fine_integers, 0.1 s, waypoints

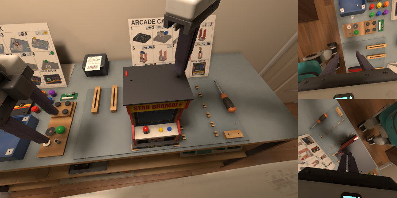R 398 -128 318, 1 0 -100, -71 71 -1, 7. L 329 230 228, 0 0 -100, 100 -4 0, 70. Base. Head -8 54. Camera 142 -10 547, 58 -8 -81, -14 -99 0
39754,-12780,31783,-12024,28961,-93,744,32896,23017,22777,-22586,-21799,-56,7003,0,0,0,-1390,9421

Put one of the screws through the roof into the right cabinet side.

39898,-12845,30373,-11934,29052,9,25,32955,23021,22749,-22618,-21822,121,7003,4,-15,7,-1492,9398
